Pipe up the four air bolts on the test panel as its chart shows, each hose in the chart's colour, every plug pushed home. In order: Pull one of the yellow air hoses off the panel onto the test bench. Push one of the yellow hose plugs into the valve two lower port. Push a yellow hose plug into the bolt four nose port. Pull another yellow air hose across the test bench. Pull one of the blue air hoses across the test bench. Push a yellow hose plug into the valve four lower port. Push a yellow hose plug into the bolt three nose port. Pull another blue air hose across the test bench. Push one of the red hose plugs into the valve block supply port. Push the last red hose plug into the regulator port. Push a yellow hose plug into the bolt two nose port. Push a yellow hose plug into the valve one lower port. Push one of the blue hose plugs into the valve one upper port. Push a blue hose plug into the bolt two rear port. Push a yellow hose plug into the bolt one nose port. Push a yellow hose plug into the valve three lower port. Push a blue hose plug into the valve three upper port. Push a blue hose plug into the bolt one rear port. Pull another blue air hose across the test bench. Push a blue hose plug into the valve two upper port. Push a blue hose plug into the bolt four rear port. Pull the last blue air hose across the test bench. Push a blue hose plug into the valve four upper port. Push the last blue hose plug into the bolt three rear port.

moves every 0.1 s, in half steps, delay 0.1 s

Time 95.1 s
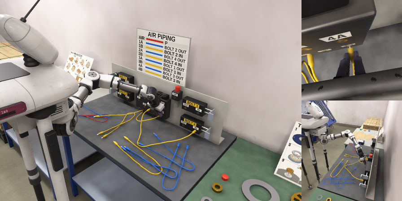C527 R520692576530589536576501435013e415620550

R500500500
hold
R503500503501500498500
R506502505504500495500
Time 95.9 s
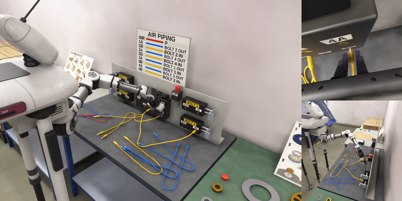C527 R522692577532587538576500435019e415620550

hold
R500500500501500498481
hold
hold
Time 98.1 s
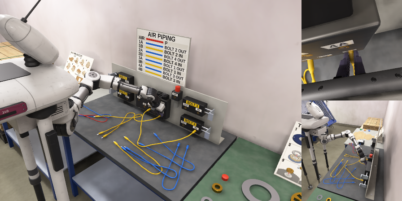C527 R523692579533586539576500435012e415621550

hold
R498498496
R500498500
R505498504
R508498509
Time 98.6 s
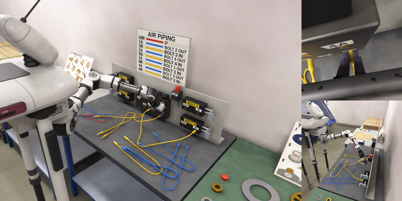C527 R522692578533586538576500435012e415621550

R511498512
R512500513e510498498
hold
R511500512
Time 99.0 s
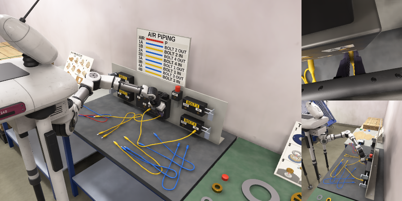C527 R523692579531588537576500435012e417621550

R508500509
R505500504
R500500500
R498500496
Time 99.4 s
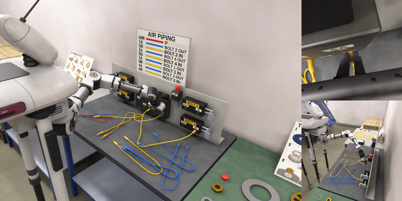C527 R523692579532587537576500435012e416621550

hold
hold
R498498496500500500511
hold
hold
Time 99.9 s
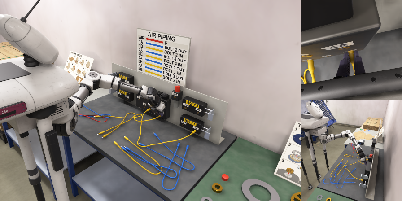C527 R523692579533586539576500435012e415621550

hold
hold
hold
hold
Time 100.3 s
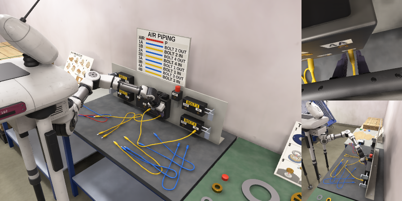C527 R522692578533586538576500435023e415620550

R497492497
R491480492
R478464483500502500500
R464454474499504502500e461462496
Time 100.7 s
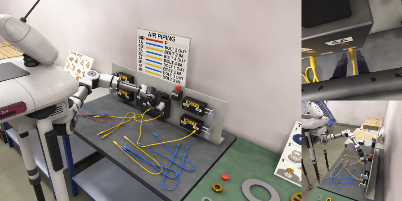C527 R521689577533586538576500435023e414619550

R441452467497508503500e435472499
R415460466496514505500e407492504
R395470475493520505500
R386476491492526506500
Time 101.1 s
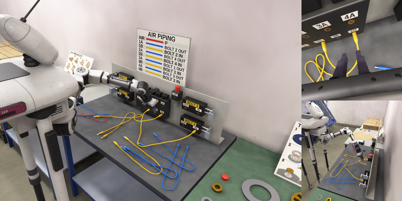C527 R506679570534588534570501429023e400614550

R386486518491532511500
R391494546491538513503e403518484
R394498564491540513500e418524484
R393500568491542513500e431530485
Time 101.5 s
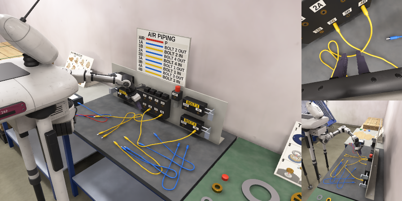C527 R482676576534592521551501414023e376615547

R385502559492542515500e438528483
R378502545495540514500e441522480
R378498534495538514500e442514476
R381502526497536513500e447510475
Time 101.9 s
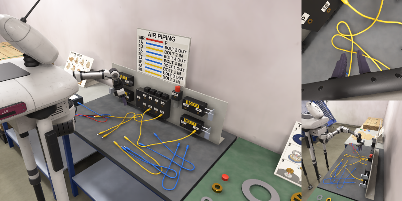C527 R457676587528596507522500403026e361621543

R404514522498530511500e459512480
R433526516499522510500e474516488
R468532509500512506500e490514496
R490528505
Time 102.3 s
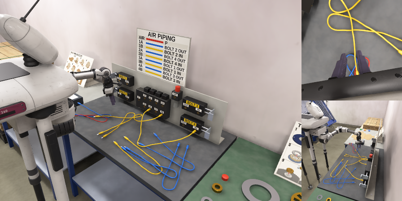C527 R438680592522598501503500400026e352624539

R502516501
hold
hold
R500500500
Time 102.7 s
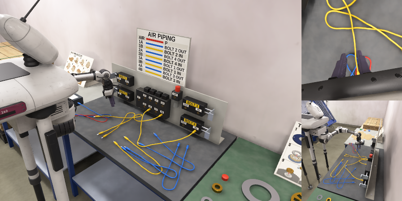C527 R438683592521598501502500400026e352626539

R500502500
R501510498500502500500
R501522496500506500500
R502540494499508502500
R504554493499510502500
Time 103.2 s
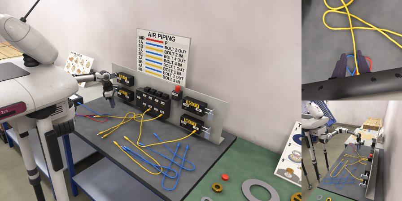C527 R438686591521598500499500400026e352627540

R507558492500510500500e502524504
R505556494500510500500
R505546497
R507538498500502500500
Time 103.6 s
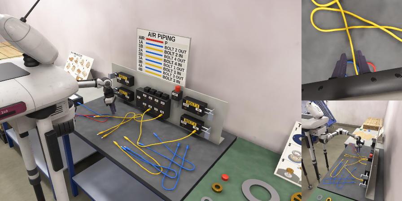C527 R440698590520598498492500400026e352633541

R506526500
R503516500
hold
hold
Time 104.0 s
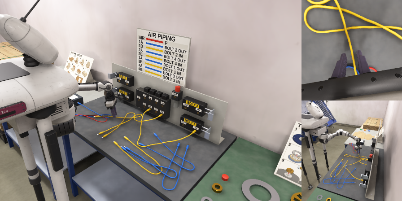C527 R440704590520598498492500400026e353637542

R500500500500500500474
hold
hold
hold
hold
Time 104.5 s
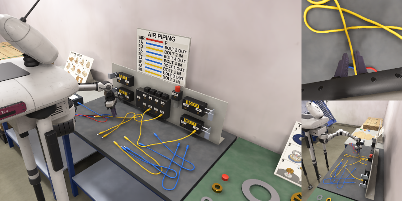C527 R440704590520598498492500400010e353637542

hold
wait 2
R500500500502500501524
hold
hold
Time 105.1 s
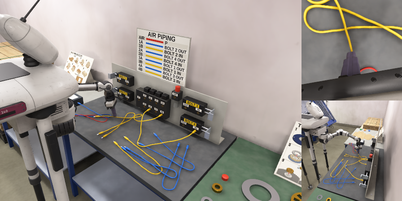C527 R440704590520598499492500400000e353637542

hold
hold
hold
R500502500
R500506500
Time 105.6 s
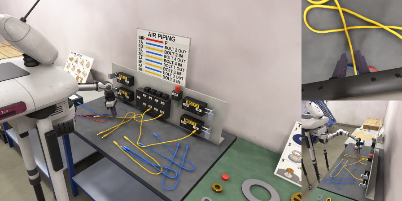C527 R440704590520598499492500400024e353637542

R500514500
R500520500
R500522500e500504500
R500518500
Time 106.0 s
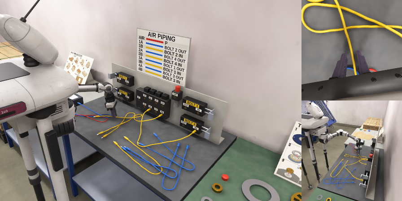C527 R440707590520598499492500400024e353638542

R500510500
hold
hold
R500500500500500500476
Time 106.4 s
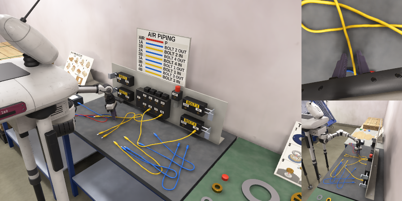C527 R440709590520598499492500400024e354639542

hold
hold
hold
hold
hold
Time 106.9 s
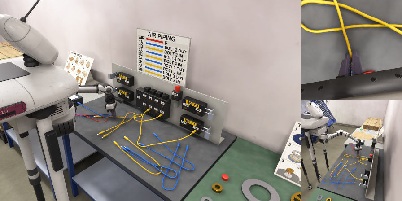C527 R440709590520598499492500400005e354639542

hold
hold
R501488498500498500500
R503474497500496500500
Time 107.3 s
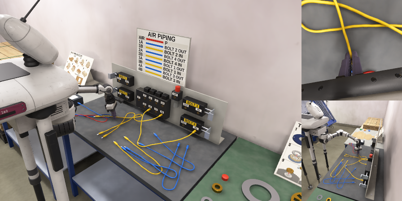C527 R440709590520598499492500400005e354639542

R508458494500492500500
R512448489500484500500
R518452479500466500500e498462496
R521468470500450500500e495460493
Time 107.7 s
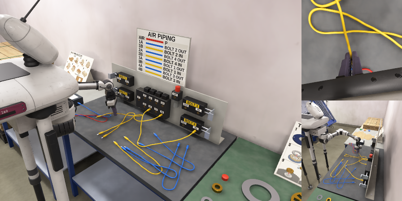C527 R443699588520598501502500400005e353635541

R523494462500440500500e498472496
R524518460500438500500e507480501
R519538466500446500500
R514548472500458500500
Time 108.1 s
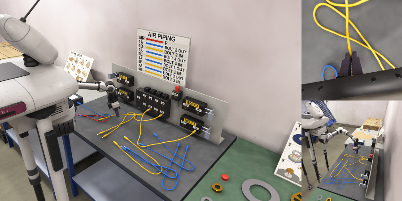C527 R448701579517598510548501412005e354628541

R510544479498472499500
R505530488500484500518
R501514496500492500500
hold
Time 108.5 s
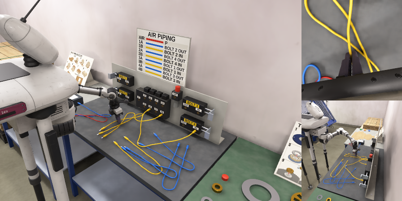C527 R449708577516598513560501420005e355630542

hold
hold
hold
hold
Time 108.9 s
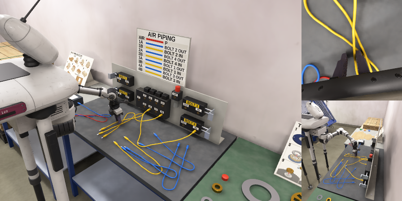C527 R449708576516598513560500420023e355631542

R498492499
R497480497
R494462495e495476493
R492448493e491466489
R490444494e488466487
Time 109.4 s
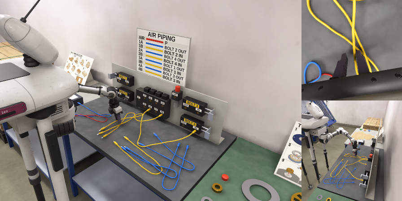C527 R449703576516598513560500420023e354628541

R491446495
R494458495
R495474496
R498488499
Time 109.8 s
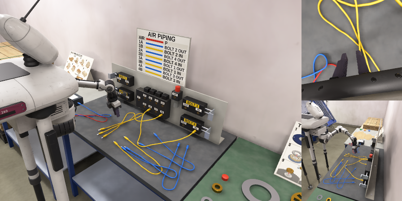C527 R447692574516598513560500420023e352622539

hold
R500500500
hold
R500500500500502500500
R498500499501510498500
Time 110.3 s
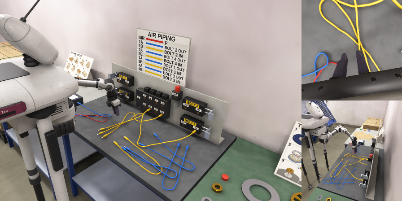C527 R446691574516598513560500420023e352621538

R497500495501524498500
R494498489501546496500e479516490
R492496488502564494500e472524486
R489498485502574491500e472534486
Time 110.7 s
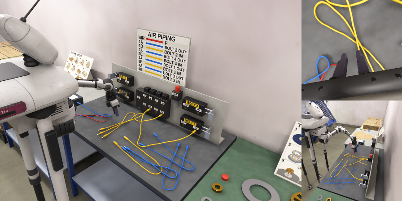C527 R446691573520598510544500410023e349623537

R489498482499578492500e477538490
R489498482499578492500e484538494
R488498484499578492500e491536498
R488498484498580493500e502534504
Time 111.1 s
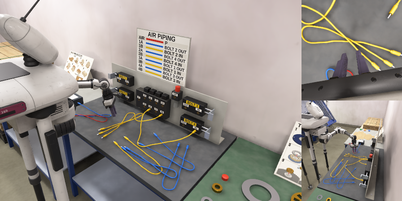C527 R443690569528596497489500401023e344631535

R488498484497580492500e511532509
R488498484495580493500e515528513
R486496483494580495500e524520518
R485498484494580495500e527516521
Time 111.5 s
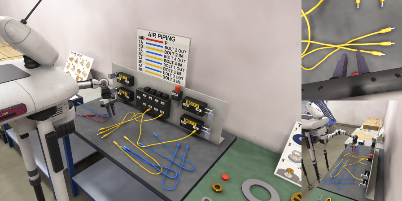C527 R440689566525594478435500424023e345638536

R485500484493580496500e531512522
R486498485493580496500e536504523
R486498485491580498500e540498524
R485498487493578499500e540464521
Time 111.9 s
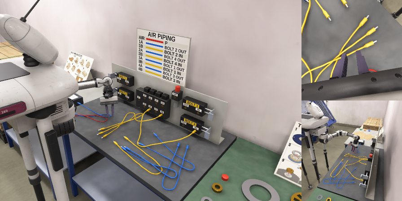C527 R437689562510592462403500475023e352641541

R485498487493578502500e542430518
R482496487493580502500e548416515
R484496488493580502500e549422511
R484498488492578503500e545450510
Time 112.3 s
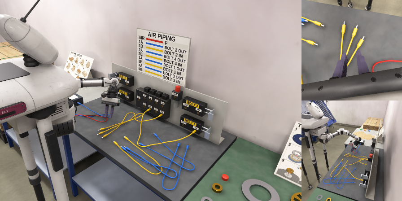C527 R434688559485590459406500534023e361629545

R484500488493574505500e532482509
R482512487496562505500e516498506
R481524486497546503500e503506503
R481528489499524502500e493508499
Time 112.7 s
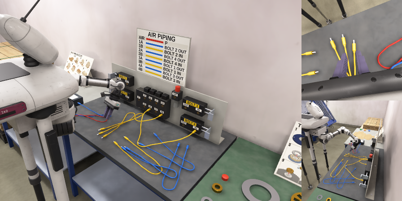C527 R430689557462587469437500577023e368622547

R487524491499508502500
R494514495500502500500
R498504499
hold
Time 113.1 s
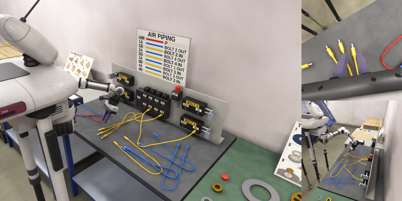C527 R427694555458587473446500584023e367624547

R500500500
R500502500
R498512499
R496524499
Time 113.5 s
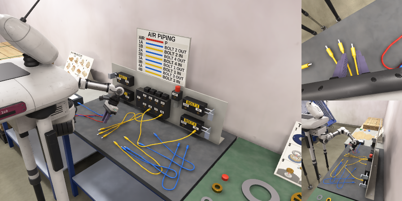C527 R427695555458587473446500584023e367624546

R496542499
R493554499e497524503
R490550496
R490540494500502500500
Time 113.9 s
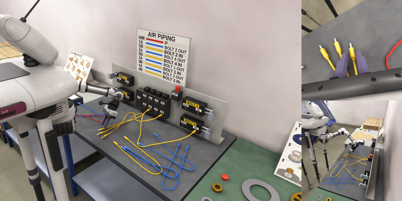C527 R426704555458587473446500584023e366629547

R491526492
R493516496500500500500
R496508499
R497506497500500500478
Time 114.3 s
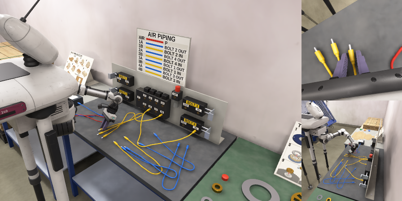C527 R424708554458587474447500585023e365632547

hold
hold
hold
hold
hold
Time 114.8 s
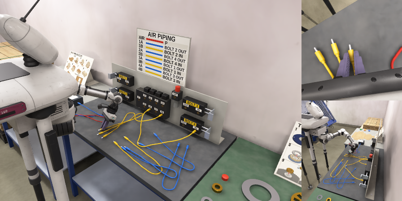C527 R424708553458587474447500585012e365632547

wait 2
R502498501
R509488502497496500500
R522470496500488500500
R534456482500476500500e511478502
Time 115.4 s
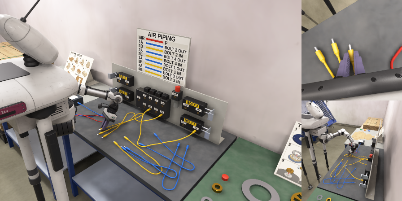C527 R425707554458586472446500584012e365632547

R547450461500462500500e511480502
R556452445500448500500e510484501
R561454436499442502500e506484500
R561452434499440502500e500482497
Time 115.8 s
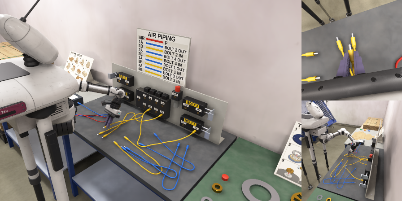C527 R435698546467587463425500566012e368628548

R562452432500438500500e497478495
R564452433500438500500e495476493
R565454437498440499500e494472492
R570458441498440499500e501470493
